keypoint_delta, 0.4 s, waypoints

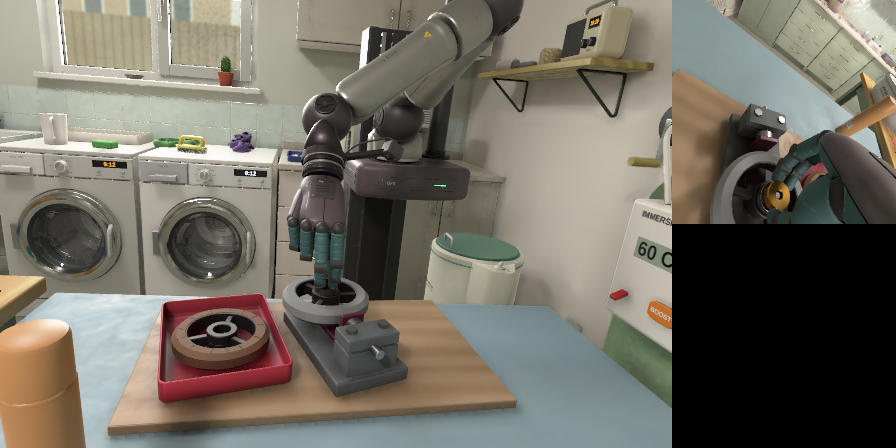R 4 233 548, 0 100 0, 0 0 -100, 23, tips 12 25 124, 24 64 125, 6 64 125, -10 43 56, -22 42 51. Camera 330, 2 28 96, 100 -7 0

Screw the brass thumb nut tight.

R500484500500500536500500464t502482499i500519500m500519500r500498504l500499504
